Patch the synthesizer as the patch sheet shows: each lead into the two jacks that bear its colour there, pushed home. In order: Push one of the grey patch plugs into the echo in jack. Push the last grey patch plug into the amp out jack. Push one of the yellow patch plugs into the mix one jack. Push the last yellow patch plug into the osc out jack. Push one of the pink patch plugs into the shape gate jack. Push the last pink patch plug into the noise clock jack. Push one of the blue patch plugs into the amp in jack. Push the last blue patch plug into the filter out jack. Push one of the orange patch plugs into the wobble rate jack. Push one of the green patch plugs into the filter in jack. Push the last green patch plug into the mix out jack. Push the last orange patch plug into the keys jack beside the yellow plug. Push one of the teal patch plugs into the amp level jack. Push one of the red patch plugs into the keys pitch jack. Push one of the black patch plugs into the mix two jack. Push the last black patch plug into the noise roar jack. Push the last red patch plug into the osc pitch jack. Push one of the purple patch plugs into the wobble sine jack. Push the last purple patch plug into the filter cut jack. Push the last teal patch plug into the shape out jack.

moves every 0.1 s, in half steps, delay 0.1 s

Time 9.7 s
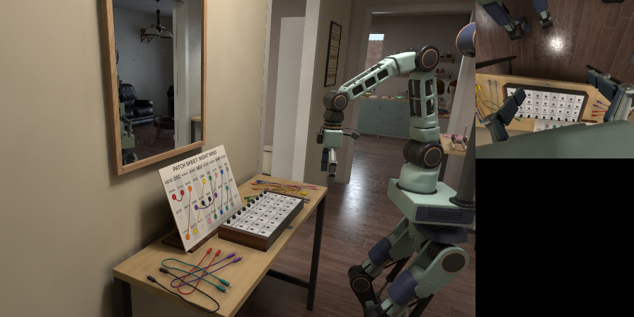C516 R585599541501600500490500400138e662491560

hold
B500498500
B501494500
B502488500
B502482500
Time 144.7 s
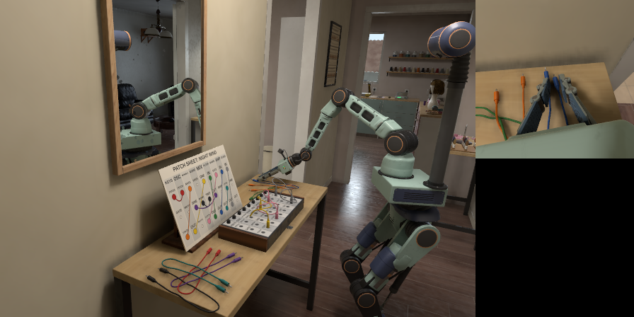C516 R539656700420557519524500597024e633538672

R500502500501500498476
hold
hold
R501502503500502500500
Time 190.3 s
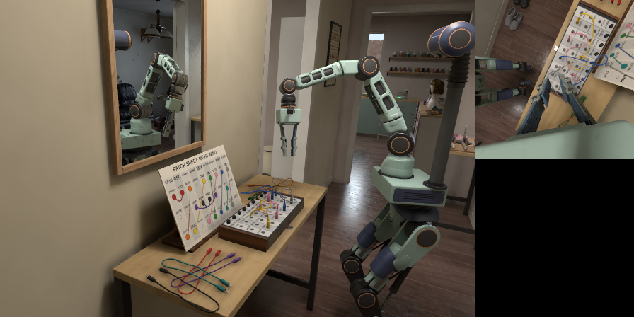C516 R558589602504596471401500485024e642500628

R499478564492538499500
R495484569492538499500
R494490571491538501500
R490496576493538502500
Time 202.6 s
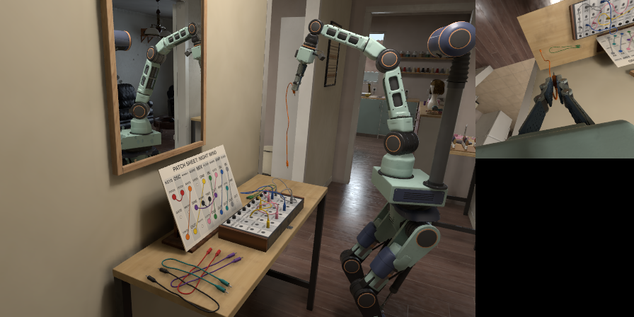C516 R572526667477597512453500412011e664493631

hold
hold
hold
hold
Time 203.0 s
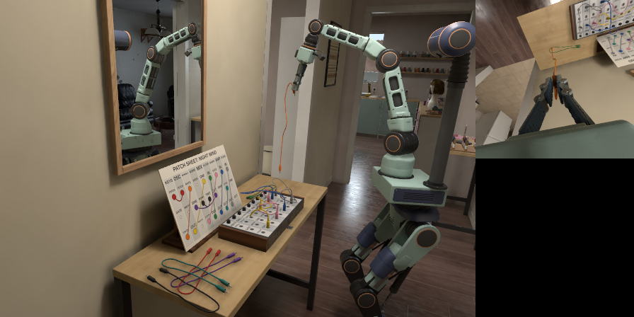C516 R572526667477597512453500412011e664493631

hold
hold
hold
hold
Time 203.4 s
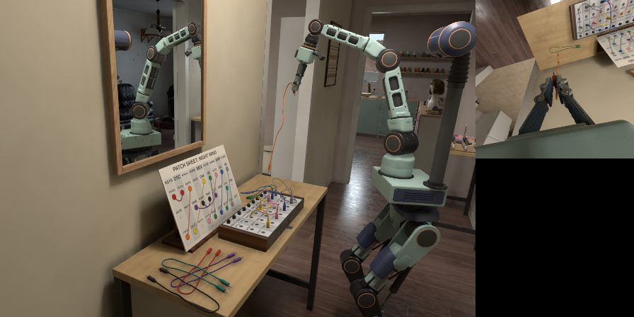C516 R572526667477597512453500412011e664493631

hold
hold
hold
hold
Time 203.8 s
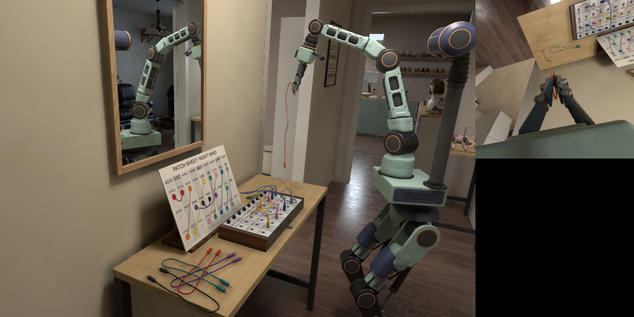C516 R572526667477597512453500412011e664493631

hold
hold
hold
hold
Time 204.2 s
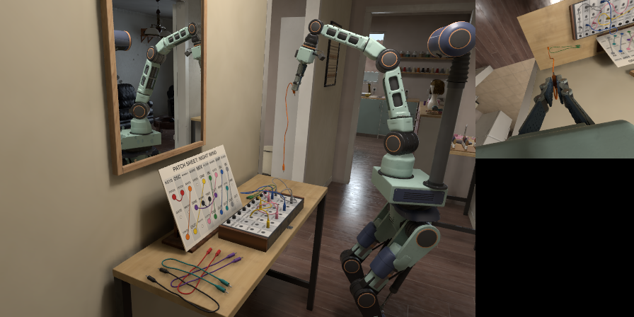C516 R572526667477597512453500412011e664493631

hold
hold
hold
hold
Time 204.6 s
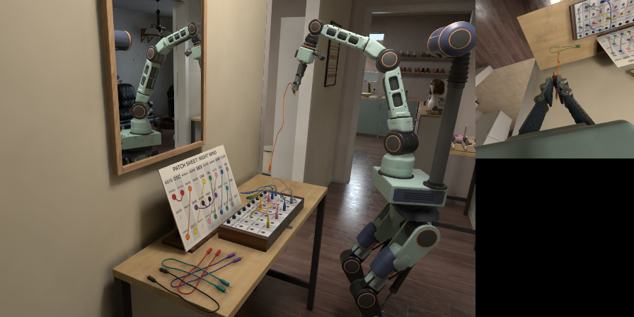C516 R572526667477597512453500412011e664493631

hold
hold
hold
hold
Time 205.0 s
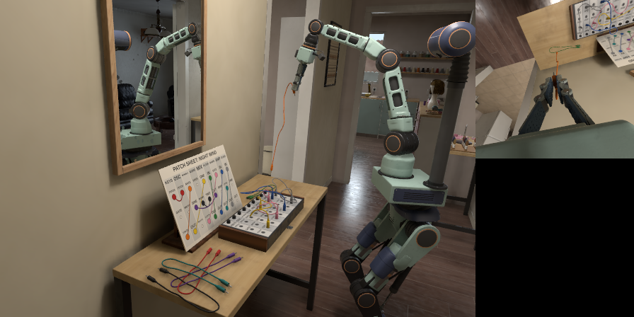C516 R572526667477597512453500412011e664493631

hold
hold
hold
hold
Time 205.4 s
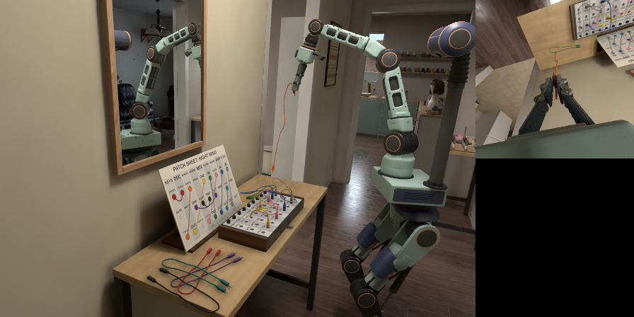C516 R572526667477597512453500412011e664493631

R503496493
R506490485500498500500
R512482475500494500500
R515478465499492497500
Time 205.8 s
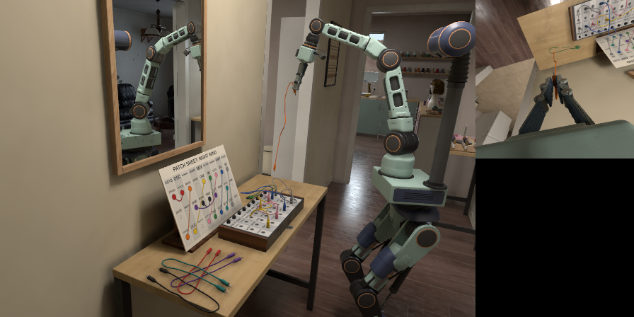C516 R573524664477596512455500411011e665492629

R517478455498492495500
R517478451498490495500
R519478445498488495500
R520474437500486496500
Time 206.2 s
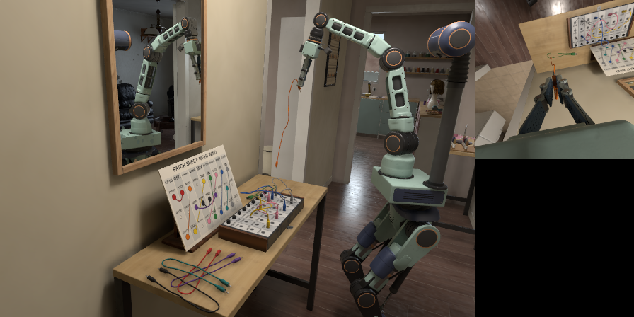C516 R577519654479597509462500408011e666491625

R521470422499482497500
R520468409499478497500
R518472404498476495500
R513476400498476495500
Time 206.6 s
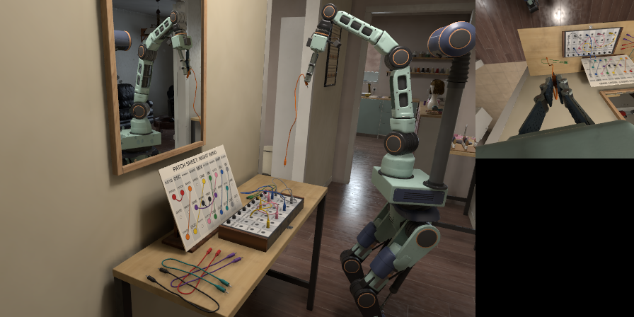C516 R581512635480598506476501403011e669490618

R504482399499474497500
R496484398499474502500e498500493
R488486397499474504500
R482490401498474506500
